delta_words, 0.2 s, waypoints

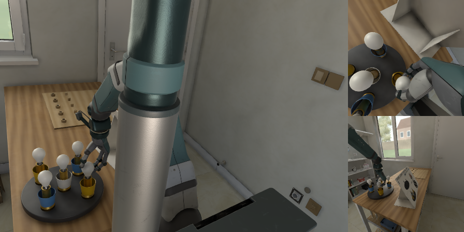R -226 634 775, -42 80 -43, 55 60 58, 39, tips 15 19 124, 21 72 125, 4 72 124. Base. Camera 796, 6 44 89, 99 -14 0

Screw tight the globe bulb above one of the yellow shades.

R right 2 down 2 near 2 cw 28 close 15t502513498i499493499m500497499 B500500500
